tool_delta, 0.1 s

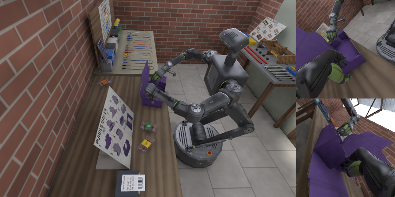R 90 860 1128, -60 73 -33, -24 -56 -80, 0, tips 14 40 124, 21 49 125, 4 50 125, -12 51 122, -28 53 109. L 73 813 849, -2 100 2, -20 1 -98, 33, tips 15 -23 124, 21 -71 125, 4 -71 125, -12 -71 122, -27 -73 110. Base. Camera 905, 3 68 73, 100 -4 0

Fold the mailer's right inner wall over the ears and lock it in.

R505512508499500500500t501505498i500500500m500500500r500500500l500500500 L501502511498500500502t499500500i500495502m500500500r500500500l500500500 B500500500
